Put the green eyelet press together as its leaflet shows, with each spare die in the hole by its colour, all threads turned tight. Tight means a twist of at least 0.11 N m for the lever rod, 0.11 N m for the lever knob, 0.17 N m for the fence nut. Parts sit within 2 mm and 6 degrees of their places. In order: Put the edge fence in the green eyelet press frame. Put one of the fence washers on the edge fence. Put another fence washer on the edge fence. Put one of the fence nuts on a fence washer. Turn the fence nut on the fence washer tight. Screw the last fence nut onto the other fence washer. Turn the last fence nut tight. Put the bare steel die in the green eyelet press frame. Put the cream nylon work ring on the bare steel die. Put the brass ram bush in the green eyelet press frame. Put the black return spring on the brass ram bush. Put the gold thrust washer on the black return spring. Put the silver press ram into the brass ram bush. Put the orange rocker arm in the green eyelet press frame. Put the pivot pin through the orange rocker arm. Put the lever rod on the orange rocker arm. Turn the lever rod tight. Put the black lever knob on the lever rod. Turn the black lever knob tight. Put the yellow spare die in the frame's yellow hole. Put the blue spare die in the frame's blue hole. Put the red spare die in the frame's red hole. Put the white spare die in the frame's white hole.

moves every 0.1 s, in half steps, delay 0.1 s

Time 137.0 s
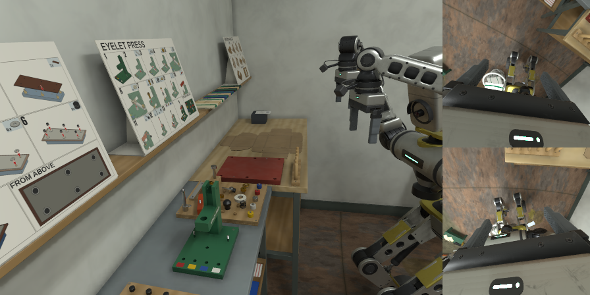C520 R613566521500600500499500600110e655545568 L598573449500600500499500600110e653545411

hold
R500496500 L500496500
R500488500e500488500 L500488500e500488500
R500478500e500476500 L500478500e500476500
R500468500e501466502 L500468500e502464499
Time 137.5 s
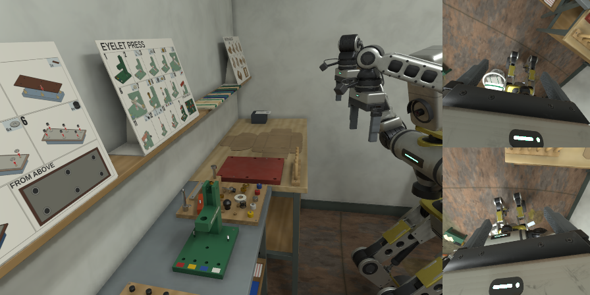C520 R613564521500600500499500600110e655544568 L598571449500600500499500600110e653544412

R500458500e500460500 L500458500e500460500
R500448500e499456496 L500448500e497456503
R500448500e501454494 L500448500e498458504
R500454500e500456497 L500454500e500458503
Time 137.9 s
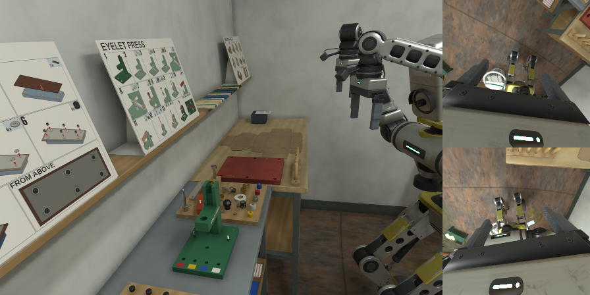C520 R613554521500600500499500600110e655536567 L598561449500600500499500600110e653535412

R500458500e500458500 L500458500e500458500
R500458500e500458500 L500458500e500458500
R500458500e502458499 L500458500e500458500
R500460500e498460501 L500460500e500458500
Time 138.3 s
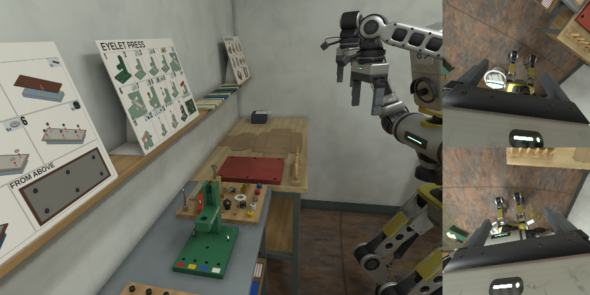C520 R613545521500600500499500600110e655527567 L598552449500600500499500600110e653526412

R500460500e500458500 L500460500e500458500
R500458500e502456499 L500458500e500458500
R500456500e503456497 L500456500e500458500
R500460500e497460503 L500460500e499458498
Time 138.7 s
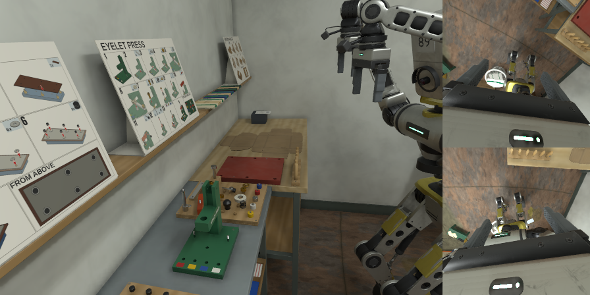C520 R613536521500600500499500600110e656518567 L598543449500600500499500600110e653517412

R500458500e500458500 L500458500e500458500
R500458500e500458500 L500458500e500458500
R500458500e500458500 L500458500e500458500
R500460500e497460503 L500460500e502458499
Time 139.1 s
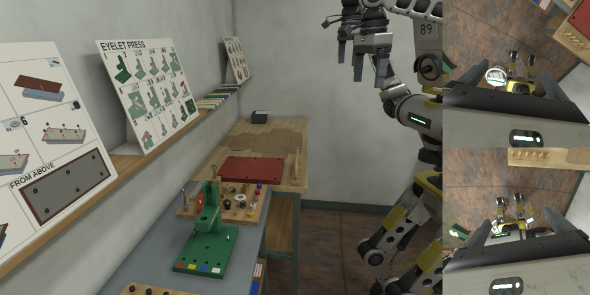C520 R613527521500600500499500600110e656509566 L598534449500600500499500600110e653508412

R500460500e498458501 L500460500e500458500
R500460500e500458500 L500460500e500458500
R500464500e500460503 L500464500e500460497
R500472500e501464507 L500474500e502462493
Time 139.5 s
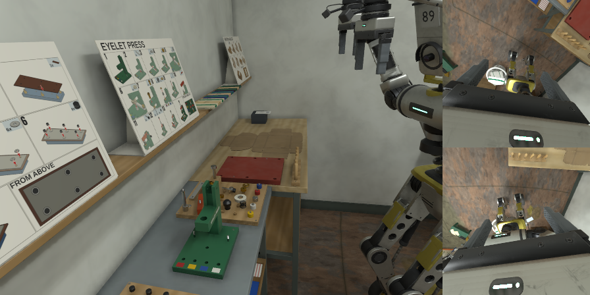C520 R613518521500600500499500600110e655500567 L598525449500600500499500600110e653499412

R500484500e499478506 L500484500e502476496
L500494500
R500500500
hold
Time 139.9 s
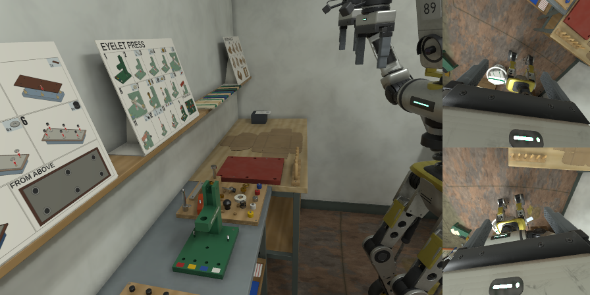C520 R613515521500600500499500600110e655495568 L598522449500600500499500600110e653494411

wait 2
B500500505
B500500515
B500500528
L500500497 B500500539
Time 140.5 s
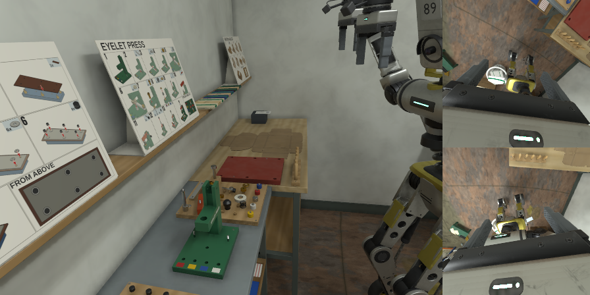C520 R612515519500600500497500600110e654495567 L598522447500600500497500600110e655494411

B500500550
R499500498 B500500559
B500500566
B500500572
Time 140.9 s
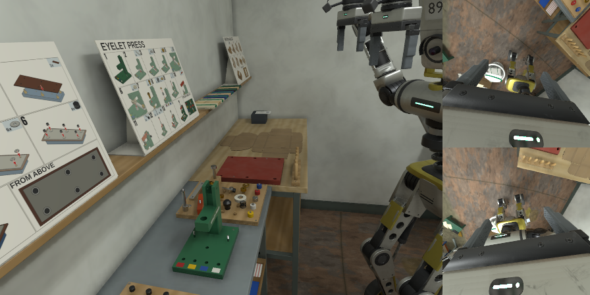C520 R608515508500600500483500599110e643495561 L605522434500600500483500599110e666494406

R502498499 L502500499 B500500576
B500500578
B500500579
R500500500 B500500577
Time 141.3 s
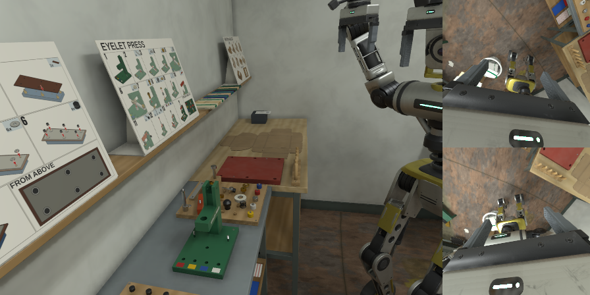C520 R606515489500600500462500592110e628495548 L619522416500600500461500592110e684494402

B500500574
B500500568
B500500561
B500500552
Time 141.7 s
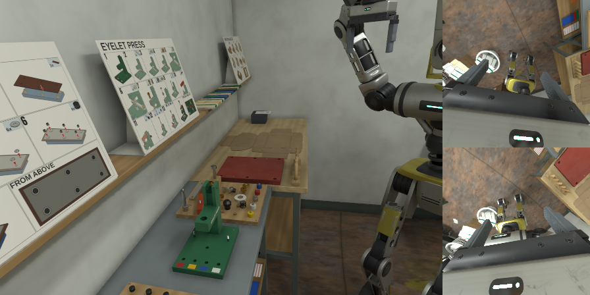C520 R607515470500600500442500582110e616495533 L636522402500600500442500582110e703494403

B500500543
B500500532
R498500501 L498500501 B500500520
B500500508
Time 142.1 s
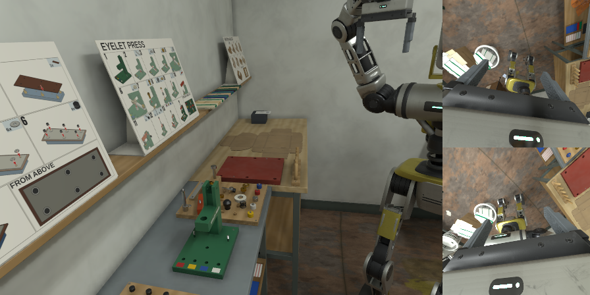C520 R611515459500600500432500573110e610495522 L648522395500600500432500573110e714494405

R498500504 L496498501 B504500501
R500500503 B511500499
B519500500
B526500500
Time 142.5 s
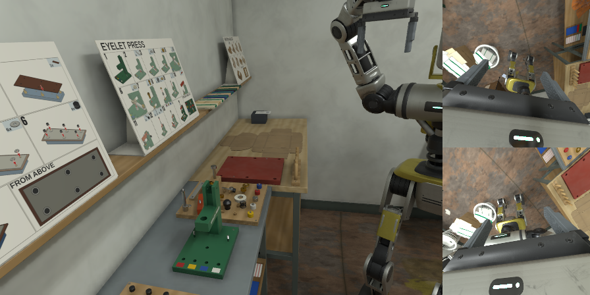C520 R610515457500600500431500572110e608495520 L648522394500600500431500572110e713494404

B533500500
L500502500 B540500500
B547500500
B553500500
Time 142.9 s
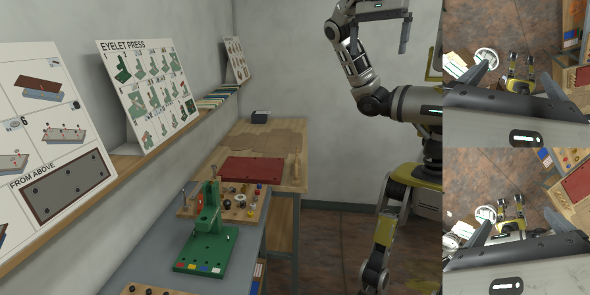C520 R600515448500600500431500572110e598495511 L638522385500600500431500572110e704494395

B558500500
B562500499
B565500499
B568500500
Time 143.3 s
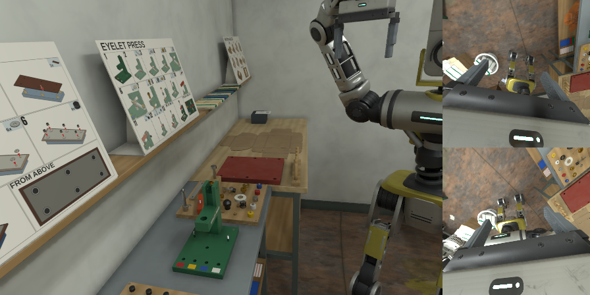C520 R582515431500600500431500572110e581495494 L620522368500600500431500572110e686494378

B571500500
B572500499
B573500499
B572500500
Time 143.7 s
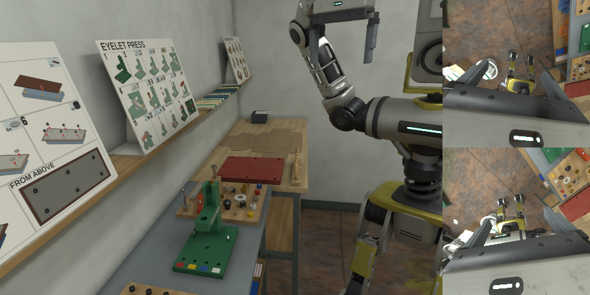C520 R560515410500600500431500572110e559495473 L598522347500600500431500572110e664494357

R500500500 B571500500
B569500500
B567500499
B563500499
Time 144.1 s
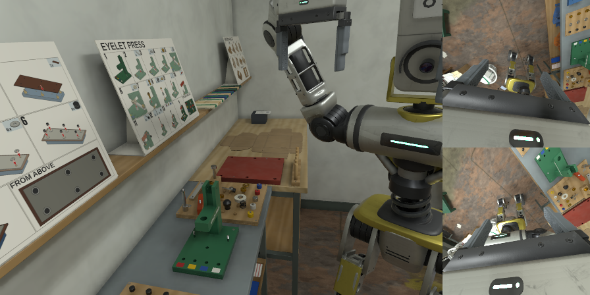C520 R538515389500600500431500573110e537495452 L576522326500600500431500572110e642494336

B558500499
B553500500
B548500500
B542500500
